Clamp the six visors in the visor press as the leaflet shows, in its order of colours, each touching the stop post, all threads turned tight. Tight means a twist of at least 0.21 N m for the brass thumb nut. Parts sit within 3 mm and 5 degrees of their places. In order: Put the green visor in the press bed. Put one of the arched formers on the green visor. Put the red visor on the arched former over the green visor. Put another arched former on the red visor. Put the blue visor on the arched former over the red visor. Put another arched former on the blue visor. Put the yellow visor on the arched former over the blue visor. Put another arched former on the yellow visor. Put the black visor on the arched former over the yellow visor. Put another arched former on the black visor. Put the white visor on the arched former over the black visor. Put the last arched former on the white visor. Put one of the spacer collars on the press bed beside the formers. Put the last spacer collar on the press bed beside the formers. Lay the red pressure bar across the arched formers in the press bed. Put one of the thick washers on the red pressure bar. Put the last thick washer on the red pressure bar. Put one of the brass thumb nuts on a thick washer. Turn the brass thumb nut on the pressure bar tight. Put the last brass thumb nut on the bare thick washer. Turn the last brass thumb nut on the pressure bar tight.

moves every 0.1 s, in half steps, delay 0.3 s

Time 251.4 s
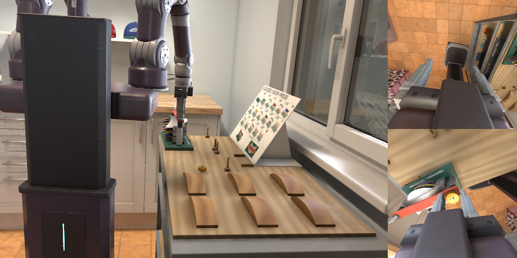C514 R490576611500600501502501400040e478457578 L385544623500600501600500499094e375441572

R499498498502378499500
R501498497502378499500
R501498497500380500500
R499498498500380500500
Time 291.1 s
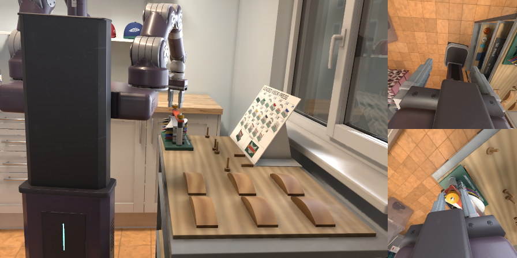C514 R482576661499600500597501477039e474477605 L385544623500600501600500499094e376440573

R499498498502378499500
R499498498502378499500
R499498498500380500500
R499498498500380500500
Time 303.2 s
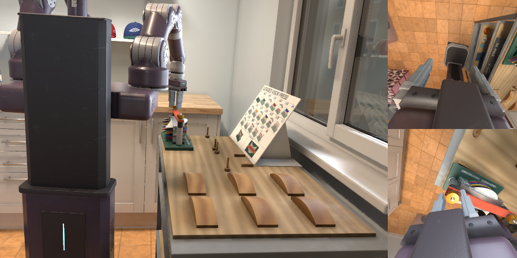C514 R482576661499600500578501437039e474477605 L385544623500600501600500499094e376439573

R501500497500380500500
R499498498502380499500
R499498498502378499500
R498498497500378500500
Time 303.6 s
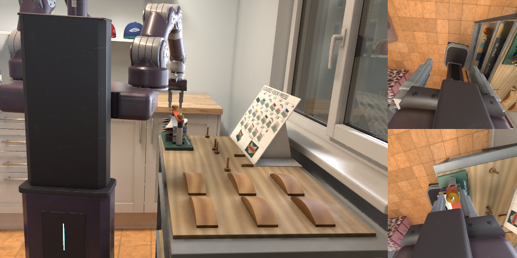C514 R482576661499600500598501521039e474478605 L385544623500600501600500499094e376439573

R498498497500380500500
R499498498502380499500
R501498497502380499500
R501498497500380500500
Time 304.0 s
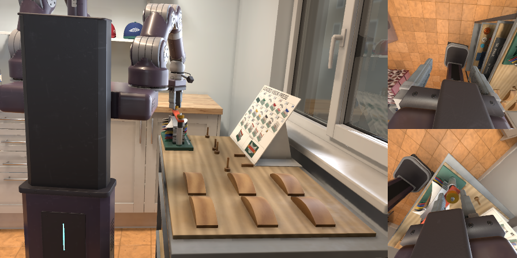C514 R482576661500600499544501590039e474478605 L385544623500600501600500499094e376439573

R499498498500380500500
R499498498500378500500
R499498498502386499500
R499498498502430499500
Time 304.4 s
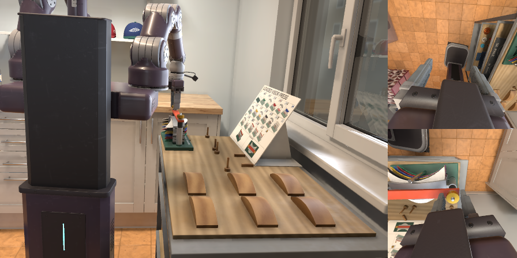C514 R482576661500600500458500591039e473477605 L385544623500600501600500499094e376439573

R501496497500474500500
hold
hold
R499498498500552500461
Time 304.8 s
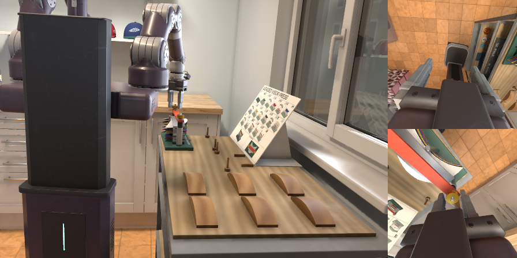C514 R482576661501600500407500538039e473477605 L385544623500600501600500499094e376439573

R499498498500600500500
R499498498500620500500
R499498498500620500500
R499498498500622500500e501510497 Le501502504
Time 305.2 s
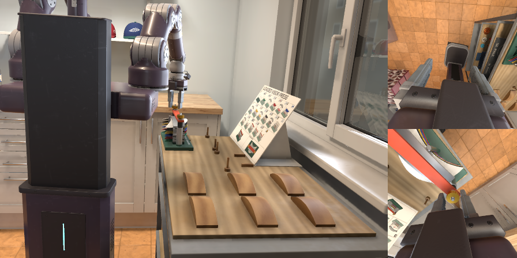C514 R482576661500600500412500548039e473477605 L385544623500600501600500499094e376439573

R499498498500622500500
R499498498500620500500
R499498498500620500500
R499498498500622500500
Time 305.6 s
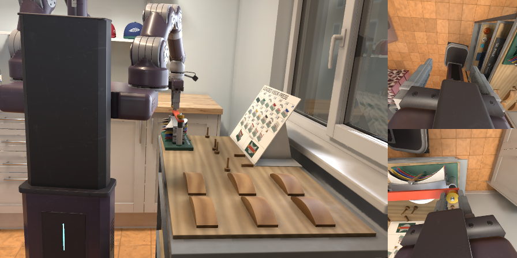C514 R482576661500600500482500598029e473478605 L385544623500600501600500499094e376439573

R499498498500622500500
R499498498500620500500
R499500498501620502500
R499500498501622502500
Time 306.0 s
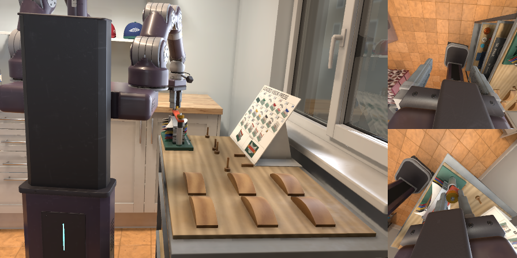C514 R482576661500600500566500575029e474478605 L385544623500600501600500499094e376439573

R499500498500622500500
R499500498498620501500
R499500498501620502500
R499500498501620502500
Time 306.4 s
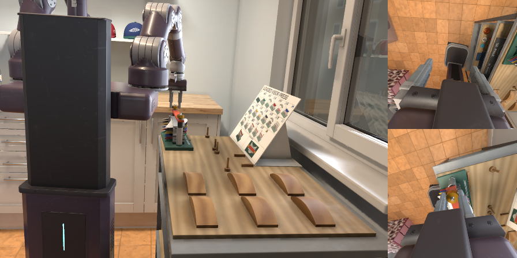C514 R482576661500600500600500495029e474478605 L385544623500600501600500499094e376439573

R499500498501622502500
R499500498501622502500
R499500498501620502500
R499500498501620502500
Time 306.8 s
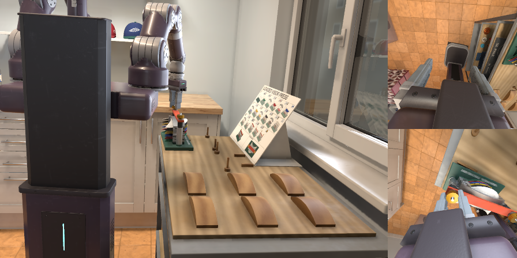C514 R482576661500600500568500426029e474478605 L385544623500600501600500499094e376439573

R499500498501622502500
R499500498500622500500
R501500497500620500500
R501500497500620500500
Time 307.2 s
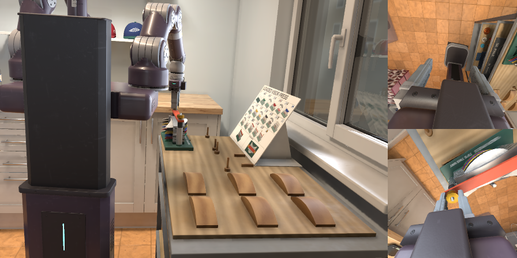C514 R482576661500600501474500404029e473478605 L385544623500600501600500499094e376439573

R501500497500612500500
R501500497500572500500
hold
R499498498500504500500
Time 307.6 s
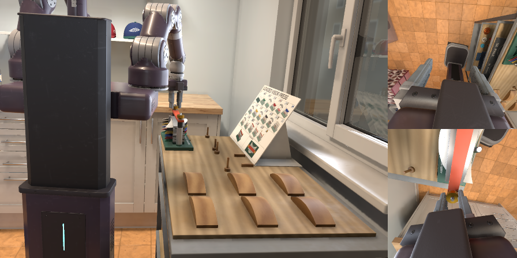C514 R482576661500600501408500461029e473478605 L385544623500600501600500499094e376439573

hold
hold
R499498498500450500510
R499498498500400500500
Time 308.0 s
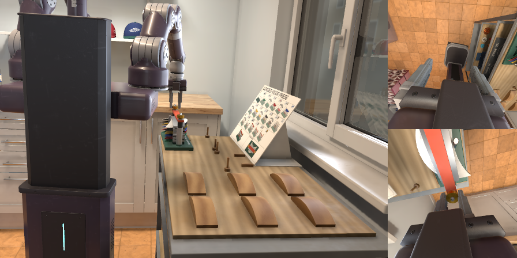C514 R482576661500600500400500491029e473478605 L385544623500600501600500499094e376439573

R501498497500380500500
R501498497500380500500
R499498498500380500500
R498498497500378500500
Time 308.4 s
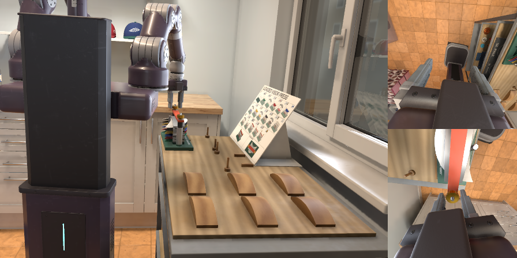C514 R482576661500600501415500447039e473478605 L385544623500600501600500499094e376439573

R498498497500378500500
R499498498500380500500
R499498498500380500500
R501498497500380500500
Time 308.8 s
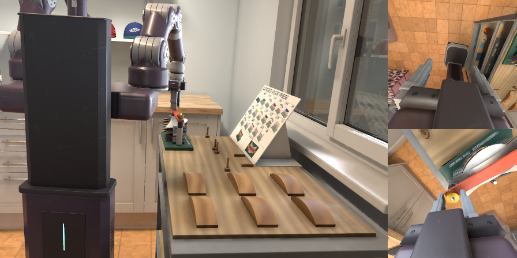C514 R482576661500600501488501401039e474478605 L385544623500600501600500499094e376439573

R501498497500378500500
R499498498500378500500
R499498498500380500500
R499498498500380500500
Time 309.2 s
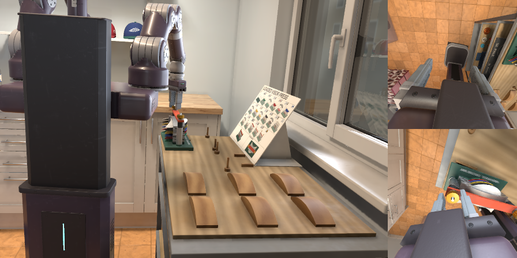C514 R482576661499600500561501421039e474478605 L385544623500600501600500499094e376439573

R501498497500380500500
R501498497502378499500
R501498497502378499500
R499496498500380500500
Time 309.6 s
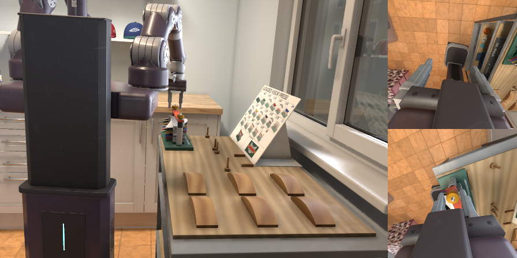C514 R482576661499600500599501510039e474478605 L385544623500600501600500499094e376439573

R499498498500380500500
R499498498500380500500
R498498497500380500500
R499498498502380499500
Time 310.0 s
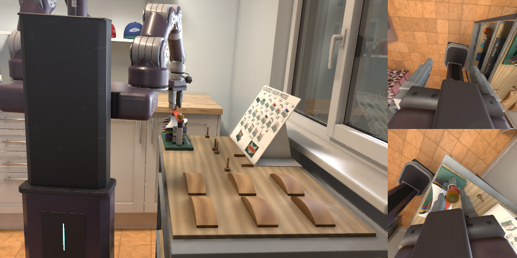C514 R482576661500600500554501584039e474478605 L385544623500600501600500499094e376439573

R501498497502378499500
R501498497500378500500
R499498498500380500500
R499498498502388499500
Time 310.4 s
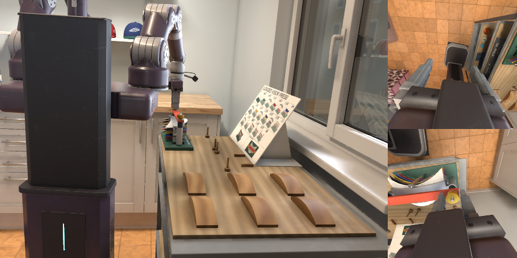C514 R482576661500600500468500595039e473478605 L385544623500600501600500499094e376439573

R499498498502430499500
R499498498500474500500
hold
hold
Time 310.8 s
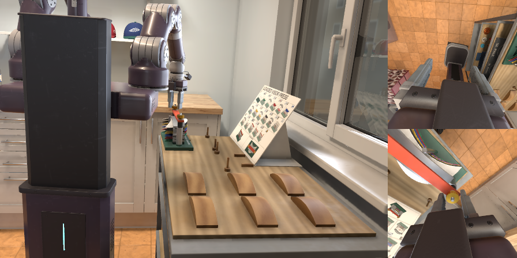C514 R482576661501600500408501540039e473477605 L385544623500600501600500499094e376439573

R501498497500550500461
R501498497500598500500
R498498497500618500500
R498498497500620500500
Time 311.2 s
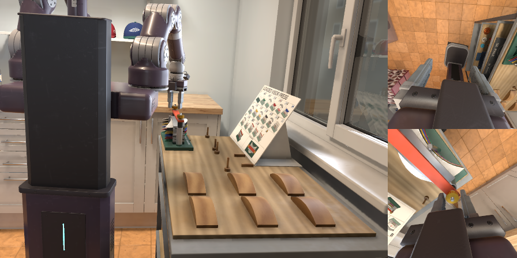C514 R482577661501600500408501539039e473478605 L385544623500600501600500499094e376439573

R498498497500620500500
R498498497500620500500
R499498498500620500500
R499498498500618500500
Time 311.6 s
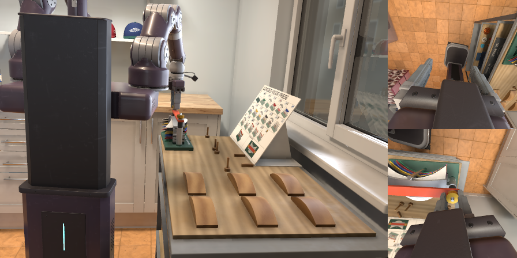C514 R482577661500600500470501595028e473478605 L385544623500600501600500499094e376439573

R499498498500618500500
R499498498501620502500
R499498498501620502500
R499498498500620500500
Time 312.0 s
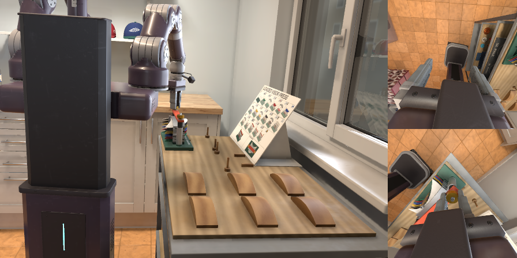C514 R482577661500600499555501584028e474478605 L385544623500600501600500499094e376439573

R499498498500620500500e501508497 Le501500502
R499498498500618500500
R499498498500618500500
R499498498501620502500
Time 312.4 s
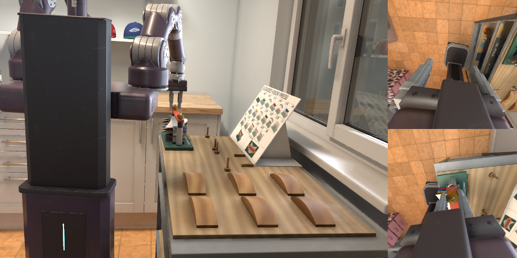C514 R482577661499600500600501510028e474478605 L385544623500600501600500499094e376439573

R499498498501620502500
R499498498501620502500
R499498498501620502500
R499498498501622502500
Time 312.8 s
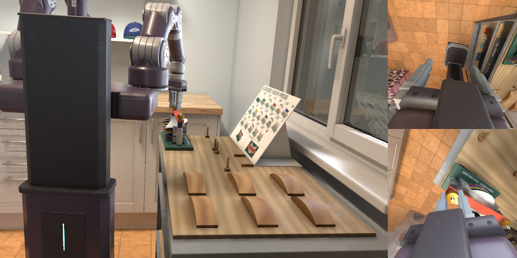C514 R482577661500600500571501430028e474478605 L385544623500600501600500499094e376439573

R499498498501622502500
R501498497500614500500
R501498497500574500500
R499498498
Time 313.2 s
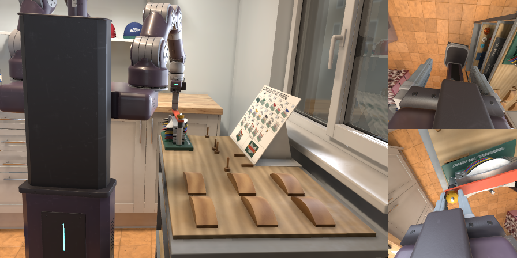C514 R482577661500600501492501400030e474478605 L385544623500600501600500499094e376439573

hold
hold
R499498498502516499500
R499498498502530499500
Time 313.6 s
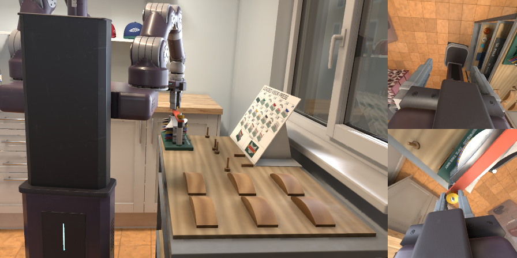C514 R482577661500600500451500413029e474478605 L385544623500600501600500499094e376439573

R499498498500536500500
R499498498500532500500
R501498497500520500500
hold
